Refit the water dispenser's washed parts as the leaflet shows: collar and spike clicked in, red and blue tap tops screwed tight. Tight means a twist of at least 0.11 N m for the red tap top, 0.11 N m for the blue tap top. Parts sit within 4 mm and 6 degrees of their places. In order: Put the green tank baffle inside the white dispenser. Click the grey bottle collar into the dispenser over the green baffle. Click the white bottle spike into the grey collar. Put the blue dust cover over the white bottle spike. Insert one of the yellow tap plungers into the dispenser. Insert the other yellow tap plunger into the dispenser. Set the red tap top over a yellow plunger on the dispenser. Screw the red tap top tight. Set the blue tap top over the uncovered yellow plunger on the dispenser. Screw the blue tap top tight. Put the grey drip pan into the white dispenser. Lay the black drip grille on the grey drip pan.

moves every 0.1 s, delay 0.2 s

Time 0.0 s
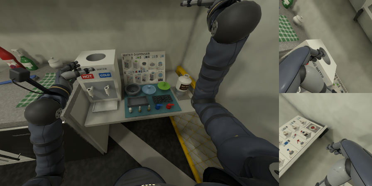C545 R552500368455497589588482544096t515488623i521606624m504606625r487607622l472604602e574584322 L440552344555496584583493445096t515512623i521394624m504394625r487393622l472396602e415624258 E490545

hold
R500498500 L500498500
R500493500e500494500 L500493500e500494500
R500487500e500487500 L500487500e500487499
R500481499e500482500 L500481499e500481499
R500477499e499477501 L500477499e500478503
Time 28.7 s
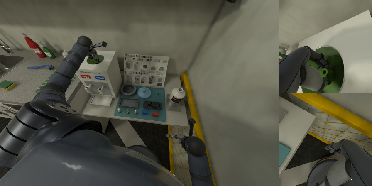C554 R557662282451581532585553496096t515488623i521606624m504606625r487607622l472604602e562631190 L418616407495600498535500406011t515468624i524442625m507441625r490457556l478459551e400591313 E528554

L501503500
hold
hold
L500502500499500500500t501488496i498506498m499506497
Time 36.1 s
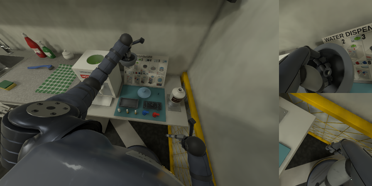C554 R557662282451581532585553496096t515488623i521606624m504606625r487607622l472604602e562631189 L477607413503600501537500407018t515469623i524436625m506436625r490457556l478459551e437593333 E528554

L454474499500498500500
L451480496500498500500
L449487494500498500500
L448492493500498500500
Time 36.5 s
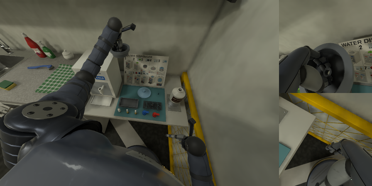C554 R557662282451581532585553496096t515488623i521606624m504606625r487607622l472604602e562631189 L460594414504600501540500408018t515469623i524436625m506436625r490457556l478459551e427587333 E528554

L448499492500498500500
L448503491500497500500
L448506491
L450508491500498501500
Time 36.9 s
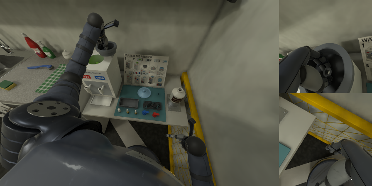C554 R557662282451581532585553496096t515488623i521606624m504606625r487607622l472604602e562631189 L440591411504600501542500409018t515469623i524436625m506436625r490457556l478459551e415586328 E528554

L462513493
L477516496500499500500
L490511498500499500500
L497503499
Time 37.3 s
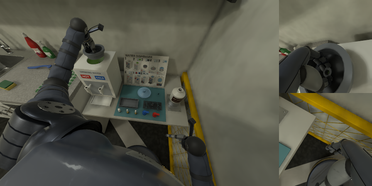C554 R557662282451581532585553497096t515488623i521606624m504606625r487607622l472604602e563631190 L419597407503600502545500411018t515469623i524436625m506436625r490457556l478459551e403587317 E528554

hold
hold
hold
hold
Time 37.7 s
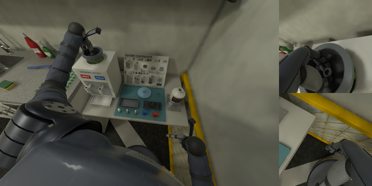C554 R557662282451581532585553496096t515488623i521606624m504606625r487607622l472604602e562631190 L417598407503600502546500411018t515469623i524436625m506436625r490457556l478459551e402587317 E528554

L502509499501500500500e497503495
L503519498502500501500
L502522498
L501520499501500500500
L500518500
